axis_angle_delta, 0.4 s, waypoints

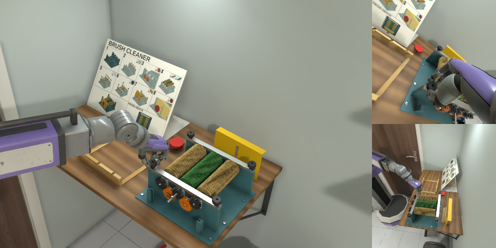R 646 -198 136, 0 0 -100, 99 -16 0, 15, tips 14 31 121, 27 61 123, 3 62 122, -8 30 74, -16 31 64. Base. Camera -41 -810 955, 66 47 -59, 61 -79 5

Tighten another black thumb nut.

position: 0.2 0.0 0.1; rotation: 0.00 0.00 -1.00 4.5; gripper: 0.1; thumb: 0.6 3.1 -1.5; index: -0.6 -1.5 -0.5; middle: 0.2 -1.4 -0.6; ring: 0.0 -0.2 -0.6; little: 0.1 -0.1 -0.5
base: 0.0 0.0 0.0
